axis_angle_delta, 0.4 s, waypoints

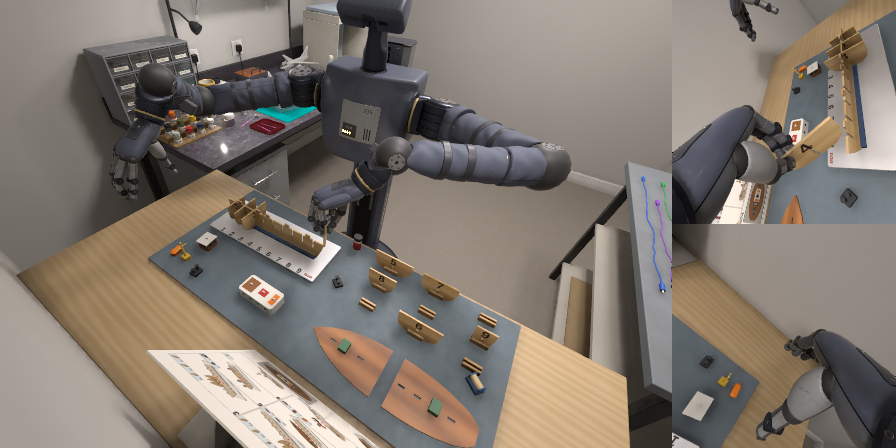R 618 -304 234, 0 0 -100, 100 0 0, 96, tips 15 -12 123, 21 106 124, 4 106 125, -13 107 122, -28 104 102. L 509 99 193, 20 -2 -98, -43 90 -11, 0, tips 15 -40 124, 24 -54 125, 6 -53 126, -10 -43 56, -22 -41 51. Base. Camera 963 327 671, -67 -30 -67, -45 89 6

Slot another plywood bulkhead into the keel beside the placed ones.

right position: -0.1 0.0 0.0; thumb: 0.0 0.0 0.0
left position: -1.8 -12.3 -0.9; rotation: -0.05 -0.01 -1.00 16.9; gripper: 0.1; thumb: 0.2 -1.5 -0.5; index: -0.2 0.7 -0.3; middle: -0.1 0.9 -0.4; ring: 0.0 -0.1 0.0; little: 0.0 0.0 0.0
base: 0.0 0.0 0.0
